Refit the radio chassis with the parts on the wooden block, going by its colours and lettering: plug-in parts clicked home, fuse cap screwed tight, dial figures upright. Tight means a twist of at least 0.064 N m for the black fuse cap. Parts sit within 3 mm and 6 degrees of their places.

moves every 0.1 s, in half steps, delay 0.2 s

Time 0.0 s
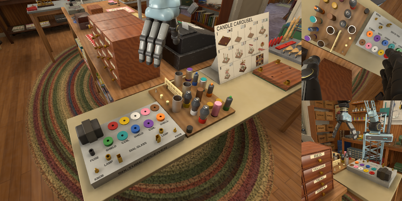C542 R510563388500600500442500419153t500408676i530590678m500590678r470590678e577441311

hold
Ri500503499r500503499
Ri500513494r500513494
Ri500520490r500520490
Ri500528483r500528483
Ri500521485r500521485
Ri500511491r500511491
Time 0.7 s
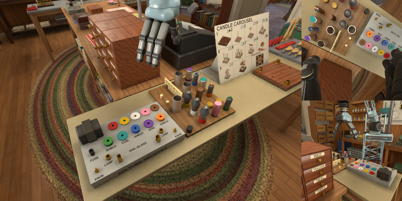C542 R510563388500600500442500419153t500408676i530611668m500590678r470611668e577441311

Ri500505496r500505496
hold
Ri500505496r500505496
R502502500i500505496r500505496
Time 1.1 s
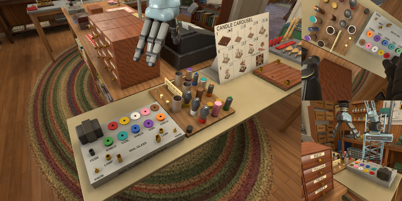C542 R510563388500600500442500419153t500407676i530620661m500590678r470620661e577441311

R504504497500502500500
R507506495
R507506495500504500500
R507506495t500504500m500497500
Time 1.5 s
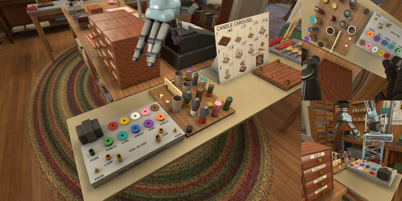C542 R511564387500600500441500419153t500407676i530623659m500590678r470623659e577441310

R509508494500504500500t500507500m500493500
R513512491500506500500t500510500m500490500
R518514488500508500500t500510499m500490499
R520516486500508500500t500509499m500490499
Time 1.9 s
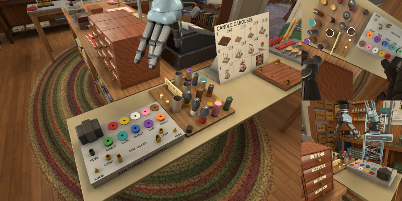C542 R513566386500600500439500421145t500415676i530623659m500583679r470623659e578440310

R520518486500508500500t500508500m500490500
R520520486500508500500t500507500m500490500
R522522486500510500500t500506500m500489500
R524520485500510500500t500507500m500489500
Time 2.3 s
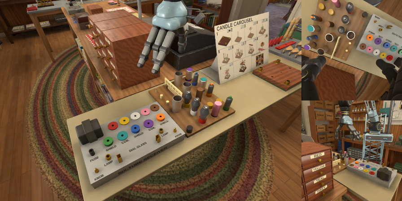C542 R517570383500600500434500425119t500426676i530623659m500568678r470623659e579439308

R523522483500510500500t500507500m500489500
R523522483500510500500t500508499m500489500
R525524483500512500500t500508499m500488500
R525522483500512500500t500509500m500488500
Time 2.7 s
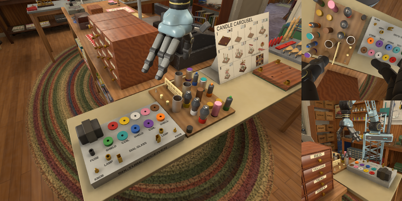C542 R521574380500600500429500430101t500432676i530623659m500556678r470623659e580438307

R525522483500510500500t500509500m500488500
R525524483500510500500t500509500m500489500
R525524483500510500500t500509500m500489500
R525524483500510500500t500509500m500488500
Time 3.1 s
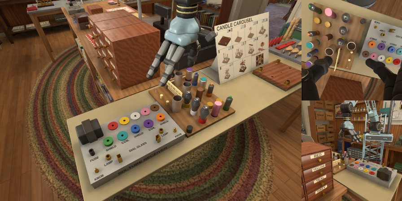C542 R526579377500600500424500436077t500442676i530623659m500542678r470623659e581437305

R525522483500510500500t500510500m500495500
R525522483500512500500t500511500m500495500
R525522483500512500500t500512500m500496500
R523524483500510500500t500512500
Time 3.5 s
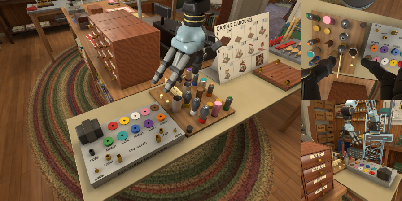C542 R532584373500600500418500443055t500454676i530623659m500532678r470623659e582436304

R523524481500510500500t500512500m500498500
R523524483500510500500t500505499i500501499m500491498r500501499
R525522483500510500500t500514496i500498501m500476492r500498501
R525522483500510500500t500502500i500502498m500502500r500502498
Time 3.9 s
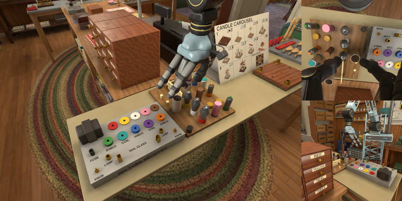C542 R537589369500600500414500449036t500466676i530622659m500525677r470622659e582436304

R525522481500512500500t500501501i500505496r500505496
R523524483500512500500i500503497m500514504r500503497
R525524483500510500500i500504496r500504496
R524524485500510500500i500502498r500502498
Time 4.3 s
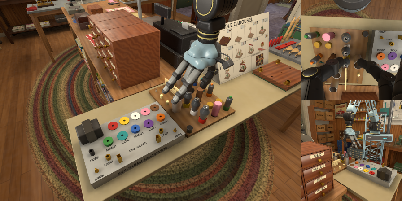C542 R542594366500600500410500456037t500468676i530623659m500528678r470623659e583436304

R523522483500510500500
R520520486500508500500
R518520486500508500500
R516520489500508500500
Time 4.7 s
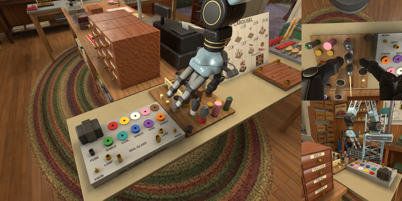C542 R547599363500600500408500462038t500468676i530625657m500529678r470625657e583436304

R516520489500506498500
R515518491500506500500
R509516494500504500500
R505512495
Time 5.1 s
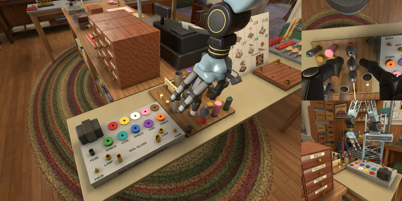C542 R550602361500600500406500466038t500468676i530625657m500529678r470625657e582437306

R502510498
R502510498
R504510499500502500500
hold
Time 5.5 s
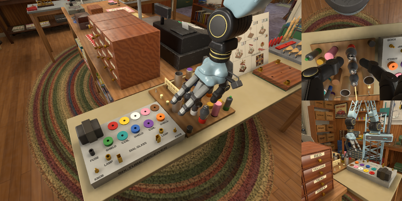C542 R550605360500600500406500466038t500468676i530625657m500529678r470625657e582438307

R500502498
R500500498
hold
hold
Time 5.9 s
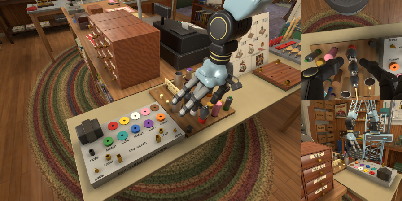C542 R550605360500600500406500467038t500468676i530625657m500529678r470625657e582438308

R502510500
R502520500
R500530500
R500528502t500502500m500499500
R500522500t500505500m500495500
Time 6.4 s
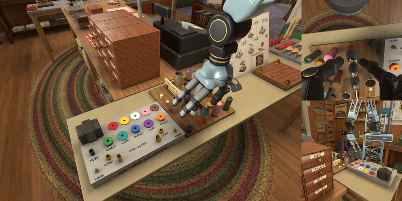C542 R550609360500600500405500467038t500468676i530625657m500529678r470625657e581440310

R500514500t500508500m500492500
Rt500511500m500489500
Rt500504499i500499501m500494498r500499501
Rt500515494i500495505m500477490r500495505
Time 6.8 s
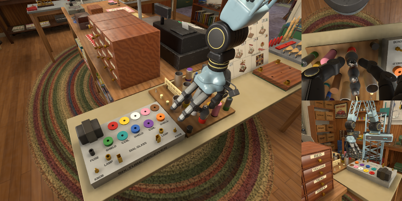C542 R550612360500600500405500467025t500475676i530625657m500523678r470625657e579442313

Rt500528487i500493506m500458477r500493506
Rt500536481i500493506m500450468r500493506
Ri500492506r500492506
Rt500536482i500492506m500449468r500492506
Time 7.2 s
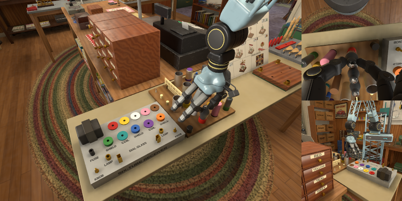C542 R550612360500600500406500467021t500477675i530620661m500521677r470620661e579441313

R500492500t500535482i500492506r500492506
R500480500i500492505r500492505
R498456500i500492505r500492505
R494430499500498500500
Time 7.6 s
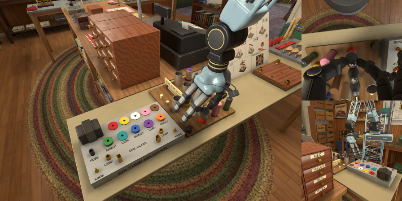C542 R550611360500600500406500467020t500477675i530611668m500521677r470611668e580441311

R481412497500494500500i500494503r500494503
R464412495498488500500
R442428495498480500500i500495502r500495502
R422450495498474500500i500495502r500495502
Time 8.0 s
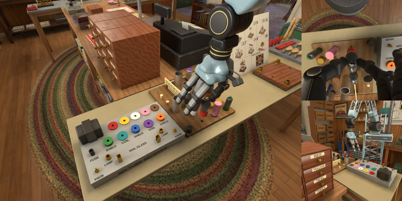C542 R547595360500600500407500463020t500477675i530601673m500521677r470601673e584434300

R404476490498470500500i500495502r500495502
R392496490500466500500
R388508489500464500500
R388512489498464500500
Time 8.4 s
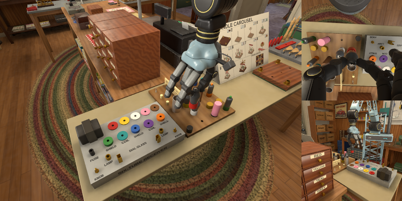C542 R529588358500600499416500445020t500477675i530596676m500521677r470596676e580434299

R390514489498464502500
R388514489498464502500
R388512487500464502500
R388512489500464502500
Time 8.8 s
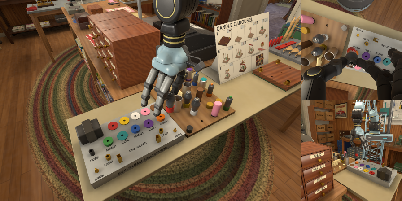C542 R509591356500600498431499428020t500477675i530595676m500521677r470595676e570440306

R390512489500464502500
R390514489498464502500
R390514489498464502500
R390512489501464504500
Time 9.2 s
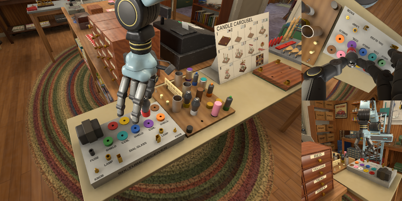C542 R483594353500600498454498411020t500477675i530595676m500521677r470595676e559448312

R396514489501468504500
R411516491501472504500
R436520494500480502500
R465522497500488502500
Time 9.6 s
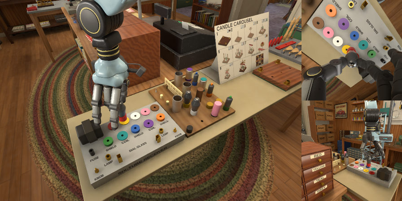C542 R463597351499600497476497403020t500477675i530595676m500521677r470595676e548457317

R487518496
hold
hold
hold
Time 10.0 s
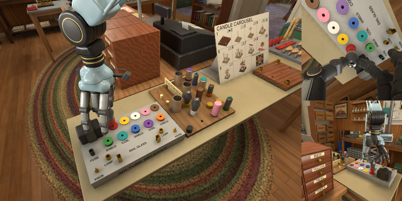C542 R458600350499600497481497402020t500477675i530595676m500521677r470595676e544461319

hold
R502500502
R503500504
R503508504
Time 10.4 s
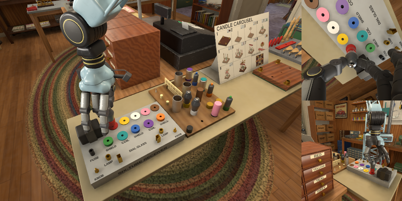C542 R458600351499600497481497402020t500477675i530595676m500521677r470595676e545461319

R500514502
R500518500
R500516500
R500516500
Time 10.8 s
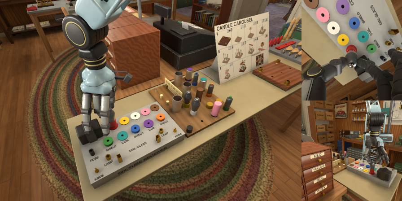C542 R458603351499600497481497402020t500477675i530595676m500521677r470595676e544462320

R500518500
R502522500
R502526500
R502526502
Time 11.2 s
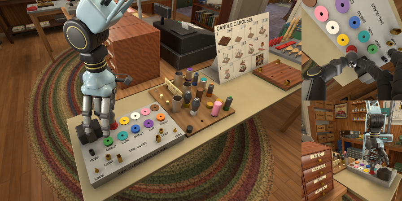C542 R458604351498600497481497402020t500478674i530595676m500521677r470595676e543463320

R502524502
R502512502
R502502502
R502500502500500498500
hold
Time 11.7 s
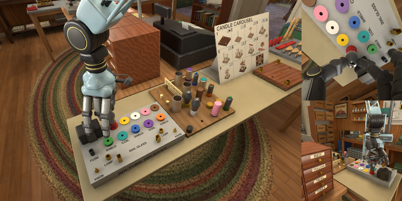C542 R458604351498600497481497402020t500478674i530595676m500521677r470595676e543463320

hold
R502500502t500526488m500459478
Rt500509497m500485495
R502498502t500499500m500499500
Rm500500501
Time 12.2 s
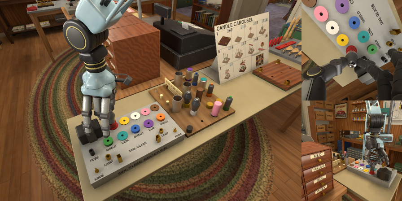C542 R458604351499600497481497402021t500478675i530595676m500522677r470595676e543463320

Rt500499500m500499500
R502496500m500499499
R500486500t500497500m500501499
R502474500t500498500i500502499m500500499r500502499
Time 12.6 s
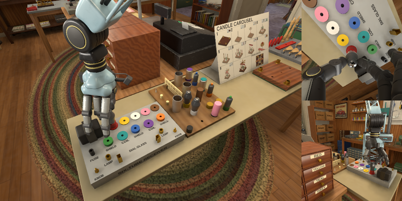C542 R458603351499600497481497402025t500476675i530595676m500524678r470595676e544462320

R509464502t500496500i500504498m500504500r500504498
R523462504500502500500t500495500i500515492m500505500r500515492
R548474507500508500500t500494501i500520488m500505501r500520488
R574488512500512500500i500519488r500519488
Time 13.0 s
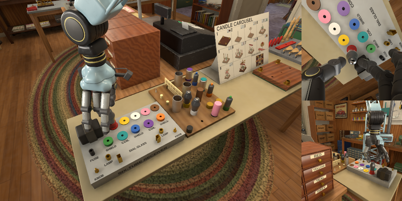C542 R461597352499600497480497402033t500471675i530605671m500528678r470605671e547459318

R597500516500514498500i500513490r500513490
R605504518500514498500i500509493m500501500r500509493
R607508516500514500500t500499500i500506495r500506495
R609510516500514500500
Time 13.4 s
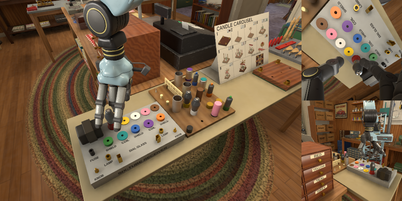C542 R481597355499600498471497404039t500468676i530622659m500530678r470622659e557452316

R609508518500516498500t500499500
R610508520502516498500
R607508518502514498500
R609508516500514498500
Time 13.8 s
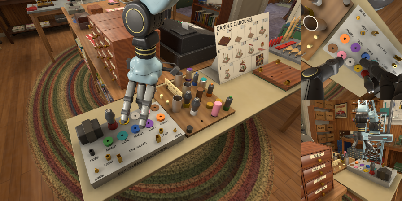C542 R500598358499600498462498408040t500468676i530624657m500530678r470624657e568446315

R609508518500516498500
R610508520500516500500
R609508518502514500500
R609510518502514498500
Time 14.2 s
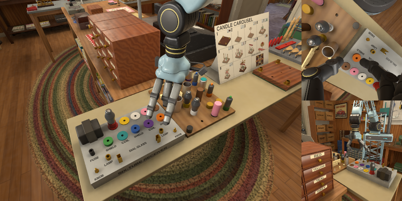C542 R525600362499600499451498413040t500467676i530624657m500530678r470624657e578442313

R609510518500516498500
R609514518500516498500
R609516518500516498500
R603516517502514498500
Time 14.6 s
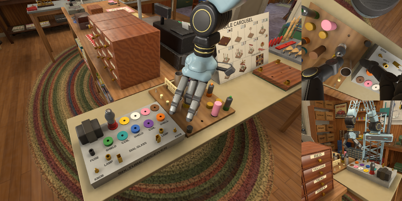C542 R544602365499600499443499418040t500467676i530624657m500530678r470624657e588440312

R592520515502512500500
R578524512502510500500
R550526507
R523522504500504498500
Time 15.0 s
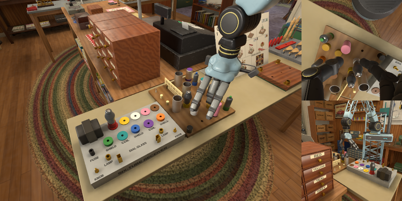C542 R563606368499600500436499423040t500467676i530624657m500530678r470624657e595440314

R504514501
hold
hold
hold
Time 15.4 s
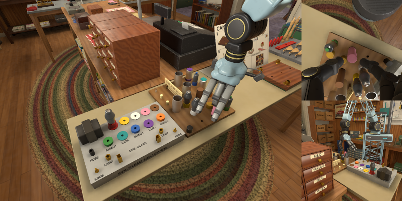C542 R566609369500600500435500424040t500467676i530624657m500530678r470624657e595441316

R500510498
R500522498
R500530498
R500528500t500501500m500498500
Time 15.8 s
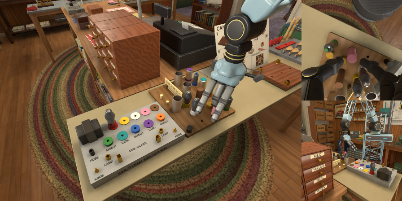C542 R566612369500600500435500424040t500467676i530624657m500530678r470624657e595442318

R500522500t500505500m500495500
R500514500t500508500m500491500
Rt500511500m500489500
Rt500504499m500494498
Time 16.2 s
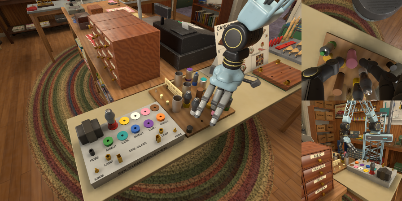C542 R566616369500600500435500424032t500471676i530624657m500526678r470624657e593445321

Rt500515494i500496504m500477490r500496504
Rt500527487i500493506m500458476r500493506
Rt500535482i500493506m500449468r500493506
Ri500492506r500492506
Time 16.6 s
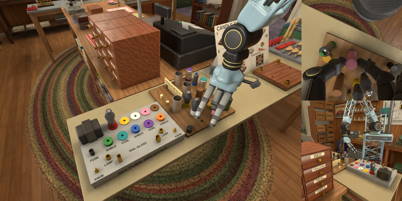C542 R566616368500600500435500424022t500476675i530621660m500521677r470621660e593445321

Rt500534483i500492506m500449468r500492506
R500494500i500492506r500492506
R500482500i500492505r500492505
R498458500i500493505r500493505
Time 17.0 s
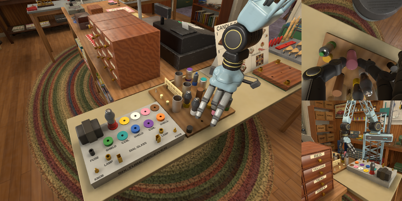C542 R566616368500600500435500424021t500477674i530612668m500521677r470612668e593445321

R494432501500502500500e510464447
R486412501500506500500i500496502r500496502e507456431
R471402499500510500500i500501499r500501499
R453408499500514500500
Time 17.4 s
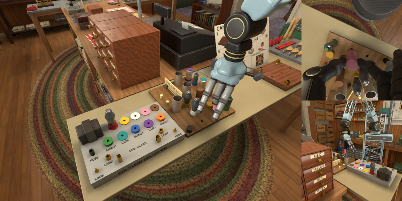C542 R564601369500600500433500426021t500477674i530604673m500521677r470604673e595439312

R433424501500520502500i500498501r500498501
R415448502498528502500
R403470502498534502500
R394492500498536500500
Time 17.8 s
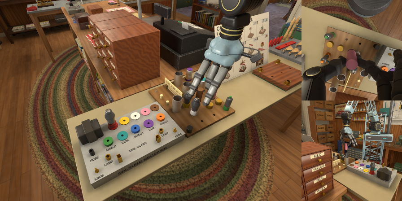C542 R550587369499600500422499438021t500477674i530603673m500521677r470603673e592433301

R390510501500536500500i500498501r500498501
R390520501500534502500
R394528502500534502500
R396530502501534504500i500498501r500498501
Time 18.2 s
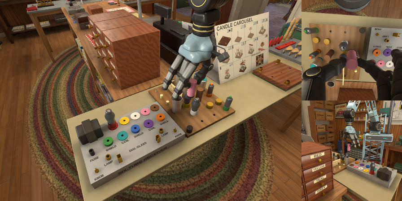C542 R528589369499600500409499459021t500477674i530601674m500521677r470601674e580437305

R394532500501534504500
R394530500498534502500
R396530500498534502500
R402532500500532502500
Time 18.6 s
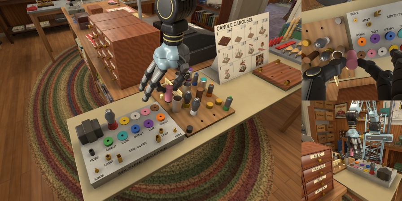C542 R506596369498600500401498483021t500477674i530600675m500521677r470600675e566444310

R416532500500528502500
R439530500500520502500
R468528502500510502500
R490520500
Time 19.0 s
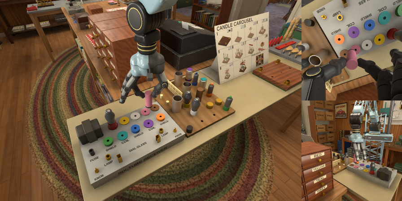C542 R492602369498600500400498500021t500477674i530600675m500521677r470600675e553451313

hold
hold
hold
hold
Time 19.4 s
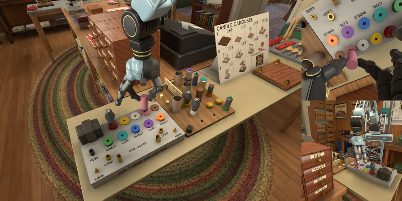C542 R490604369497600500400497501021t500477674i530600675m500521677r470600675e552453314

R502500500
hold
R502508500
R502514500
R502518500
R500516500
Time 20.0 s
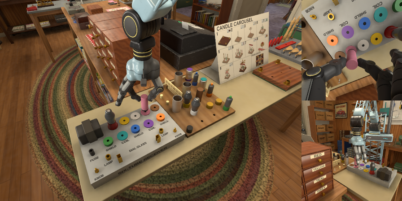C542 R491606369497600500400497501021t500477674i530600675m500521677r470600675e551453314

R500516500
R500518500
R500520500
R500524500
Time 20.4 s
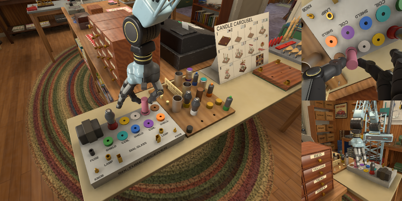C542 R491608369497600500400497501021t500477674i530600675m500522677r470600675e550454315

R500526500
R502522500
R500510500
R500500500
